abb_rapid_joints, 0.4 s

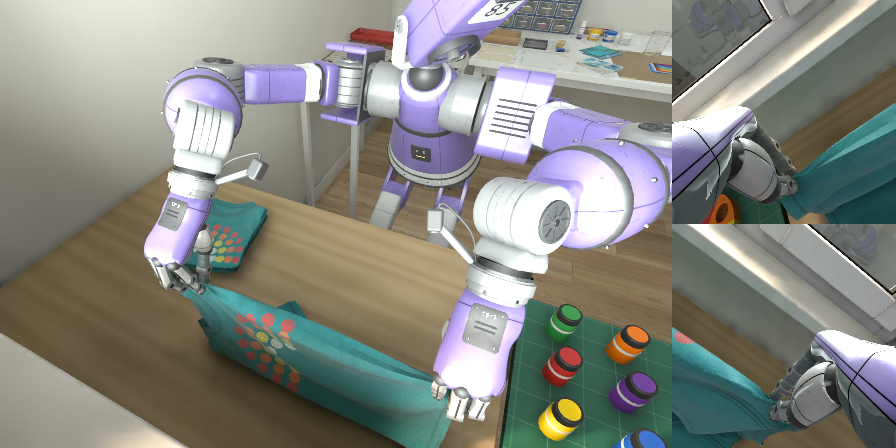R joints 140 36 -91 78 -106 72 -135, 685 -166 963, 0 0 -100, 100 0 0, 1, tips 15 35 125, 22 51 126, 2 50 126, -12 47 122. L joints -36 140 82 79 79 -68 42, 683 204 964, 0 1 -100, -100 0 0, 0, tips 15 -37 125, 21 -51 126, 3 -51 125, -13 -47 122. Torso joints 276. Base. Camera 912 176 1404, -66 -33 -67, -44 90 -1
T_ROB_R: MoveAbsJ [139.5,36.1,-91.1,78.2,-105.7,72.1,-135.5], vmax, fine, tool0;
T_ROB_R: g_MoveTo 0.6;
T_ROB_R: Set_thumb [15.5,35.0,125.4];
T_ROB_R: Set_index [22.0,51.2,126.0];
T_ROB_R: Set_middle [1.5,50.1,125.6];
T_ROB_R: Set_ring [-12.5,47.3,122.0];
T_ROB_L: MoveAbsJ [-36.1,139.9,81.8,78.5,78.9,-68.0,41.7], vmax, fine, tool0;
T_ROB_L: g_MoveTo 0.0;
T_ROB_L: Set_thumb [14.9,-37.4,124.9];
T_ROB_L: Set_index [21.0,-51.4,126.0];
T_ROB_L: Set_middle [3.1,-51.0,125.4];
T_ROB_L: Set_ring [-12.7,-47.3,121.5];
Set_torso [276.5];
Set_base [0.0,0.0,0.0];

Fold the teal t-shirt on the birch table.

T_ROB_R: MoveAbsJ [139.3,37.7,-91.2,81.4,-106.1,72.1,-134.3], vmax, fine, tool0;
T_ROB_R: g_MoveTo 0.0;
T_ROB_R: Set_thumb [19.5,72.8,107.1];
T_ROB_R: Set_index [18.7,29.6,115.6];
T_ROB_R: Set_middle [4.5,39.9,120.0];
T_ROB_R: Set_ring [-12.5,48.2,122.0];
T_ROB_L: MoveAbsJ [-36.0,138.3,81.3,81.8,78.2,-67.9,43.6], vmax, fine, tool0;
T_ROB_L: Set_thumb [19.1,-72.9,107.3];
T_ROB_L: Set_index [19.1,-28.8,114.8];
T_ROB_L: Set_middle [4.6,-41.1,120.0];
T_ROB_L: Set_ring [-12.7,-48.0,121.5];
Set_base [0.0,-0.2,0.0];
